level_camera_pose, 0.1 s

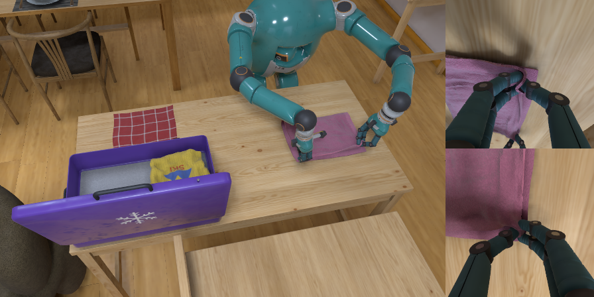R 318 1069 799, 15 98 11, 29 6 -96, 0, tips 0 -8 146, 12 5 148, -12 3 146. L 568 1066 867, -22 97 2, 27 8 -96, 0, tips 0 7 145, 12 -4 146, -12 -3 147. Base. Camera 1097, 1 79 61, 100 -1 0
R579767450515598511529506404000t500500500i500500500m500500500 L642766467478597502527508404000t500500500i500500500m500500500 B500500500

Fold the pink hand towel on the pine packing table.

R579767449515598511529506404000t500519488i500485491m500489493 L642766467478598502527508404000t500482489i500511493m500512492
